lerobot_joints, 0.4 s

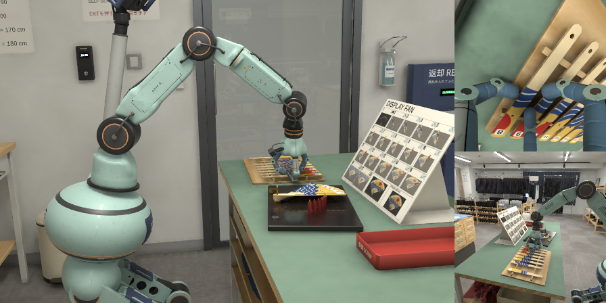R joints 8 28 91 18 52 -108, 512 -17 16, 1 22 -97, 3 97 22, 35, tips 0 -26 132, 22 13 132, -22 13 132. Torso joints 164. Base. Camera 110 -1499 452, 12 97 -22, 99 -13 -3
{"j1.pos": 7.9, "j2.pos": 28.0, "j3.pos": 91.4, "j4.pos": 18.3, "j5.pos": 52.3, "j6.pos": -107.5, "grip.pos": 25, "thumb_x.pos": 0.0, "thumb_y.pos": -25.6, "thumb_z.pos": 132.2, "index_x.pos": 22.3, "index_y.pos": 12.8, "index_z.pos": 132.5, "middle_x.pos": -22.2, "middle_y.pos": 12.5, "middle_z.pos": 132.4, "t1.pos": 163.5, "forward.pos": 0.0, "left.pos": 0.0, "turn_left.pos": 0.0}

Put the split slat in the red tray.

{"j1.pos": 8.4, "j2.pos": 25.6, "j3.pos": 90.4, "j4.pos": 17.7, "j5.pos": 55.6, "j6.pos": -106.7, "grip.pos": 25, "thumb_x.pos": 0.0, "thumb_y.pos": -25.1, "thumb_z.pos": 132.5, "index_x.pos": 21.9, "index_y.pos": 12.3, "index_z.pos": 132.6, "middle_x.pos": -22.0, "middle_y.pos": 12.4, "middle_z.pos": 132.7, "t1.pos": 163.5, "forward.pos": -0.1, "left.pos": 0.0, "turn_left.pos": 0.0}
